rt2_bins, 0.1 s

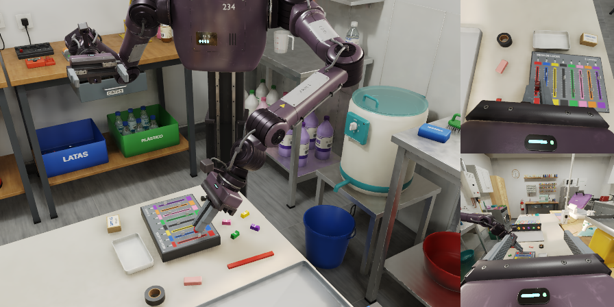R 431 -259 359, 84 53 -7, 54 -84 7, 110. L 620 6 70, 31 -54 -79, -87 -50 0, 10. Camera 1438 161 752, -86 -8 -50, -10 100 0

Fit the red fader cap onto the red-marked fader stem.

0 128 128 128 128 128 128 0 129 128 127 128 128 128 254
